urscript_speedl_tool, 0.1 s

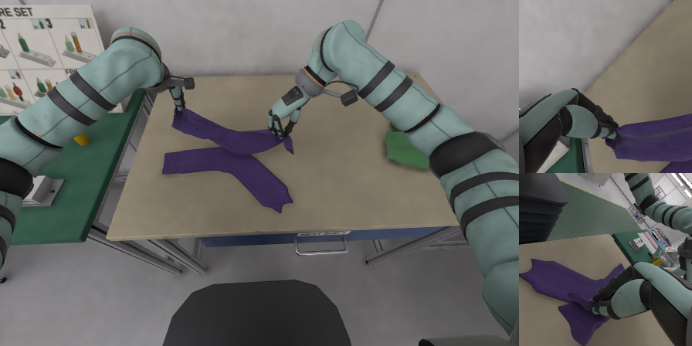R 58 368 355, 0 100 -1, -95 0 -31, 0, tips 12 30 106, 18 42 106, 5 42 106. L -210 368 457, 0 100 -1, 12 -1 -99, 0, tips 11 -34 106, 18 -41 105, 4 -41 107. Base. Head -3 49. Camera 629, 1 84 55, 100 -1 0

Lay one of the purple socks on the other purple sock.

speedl(in_tool([0.022, 0.006, -0.013, 0.01, -0.02, 0.00]), a=5) # right
rq_move(255) # right
set_thumb([0.000, 0.000, 0.000]) # right
set_index([0.000, 0.000, 0.000]) # right
set_middle([0.000, 0.000, 0.000]) # right
speedl(in_tool([-0.002, 0.021, -0.015, 0.00, 0.00, 0.00]), a=5) # left
rq_move(255) # left
set_thumb([0.000, 0.000, 0.000]) # left
set_index([0.000, 0.000, 0.000]) # left
set_middle([0.000, 0.000, 0.000]) # left
set_base([0.000, 0.000, 0.00])
set_head([0.00, 0.00])
